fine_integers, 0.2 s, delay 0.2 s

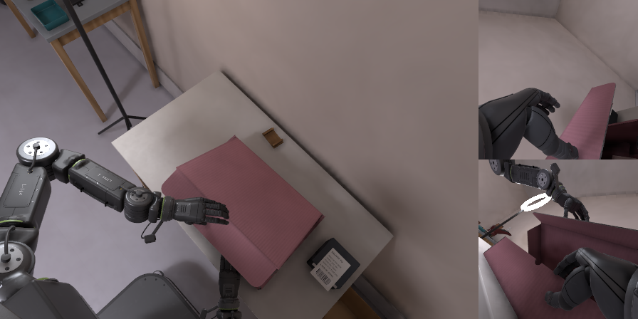R 432 -51 76, 60 61 -52, 36 37 86, 31, tips 12 18 104, 17 61 105, 3 63 105, -10 61 102, -23 63 91. L 460 25 280, 45 -51 -74, -48 56 -68, 68, tips 12 1 104, 18 -80 105, 3 -80 105, -11 -80 102, -23 -79 90. Base. Camera 339 -122 1140, 32 24 -92, 71 -70 6
43233,-5136,7575,9204,22768,12815,3143,1243,1831,10415,1737,6146,10526,321,6323,10536,-1034,6117,10218,-2314,6280,9124,46043,2498,28035,-9496,25322,-9836,6793,1225,93,10435,1808,-7964,10530,313,-7955,10512,-1055,-8020,10211,-2257,-7869,9028,0,0,0

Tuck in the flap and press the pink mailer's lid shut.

43300,-5007,7314,9217,22819,12774,1619,1227,1830,10410,1759,5766,10467,413,5630,10390,-1037,6109,10220,-2307,6265,9124,46176,2531,27973,-9529,25317,-9892,6800,1247,44,10436,1803,-7982,10528,317,-7972,10512,-1050,-7988,10208,-2325,-8056,8969,-4,7,4
